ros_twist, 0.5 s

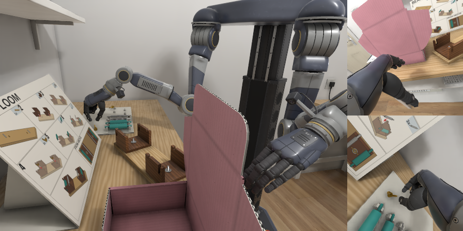R 514 -445 58, 0 -27 -96, 92 -38 11, 4, tips 15 33 124, 16 61 126, 6 44 74, -10 40 66, -22 39 60. L 442 257 106, 18 -31 -93, -95 20 -25, 96, tips 15 12 123, 21 -106 124, 4 -106 125, -13 -107 122, -28 -104 102. Base. Camera 869 392 391, -67 -66 -34, -71 70 3

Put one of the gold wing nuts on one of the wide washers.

right_twist: {linear: {x: 0.001, y: -0.001, z: -0.033}, angular: {x: -0.01, y: -0.01, z: 0.02}}
right_gripper: {position: 0.004}
right_thumb: {thumb_x: 0.000, thumb_y: 0.000, thumb_z: 0.000}
right_index: {index_x: 0.000, index_y: 0.000, index_z: 0.000}
right_middle: {middle_x: 0.000, middle_y: 0.000, middle_z: 0.000}
right_ring: {ring_x: 0.000, ring_y: 0.000, ring_z: 0.000}
right_little: {little_x: 0.000, little_y: 0.000, little_z: 0.000}
left_twist: {linear: {x: 0.000, y: 0.000, z: 0.000}, angular: {x: 0.00, y: 0.00, z: 0.00}}
left_gripper: {position: 0.096}
left_thumb: {thumb_x: 0.000, thumb_y: 0.000, thumb_z: 0.000}
left_index: {index_x: 0.000, index_y: 0.000, index_z: 0.000}
left_middle: {middle_x: 0.000, middle_y: 0.000, middle_z: 0.000}
left_ring: {ring_x: 0.000, ring_y: 0.000, ring_z: 0.000}
left_little: {little_x: 0.000, little_y: 0.000, little_z: 0.000}
cmd_vel: {linear: {x: 0.000, y: 0.000}, angular: {z: 0.000}}
